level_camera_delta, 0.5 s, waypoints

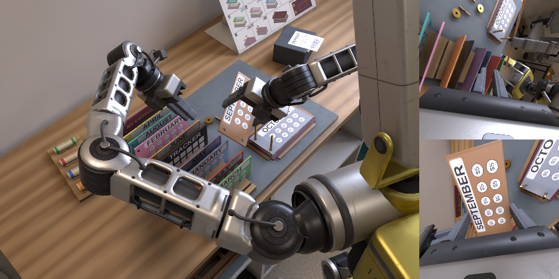R 46 775 729, -55 77 32, 78 61 -13, 85. L -86 744 698, 58 81 -6, 71 -55 -44, 15. Base. Camera 956, -3 77 64, 100 5 0

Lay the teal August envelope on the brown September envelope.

R572531541463537464490 L382535525515529560500 B500500500
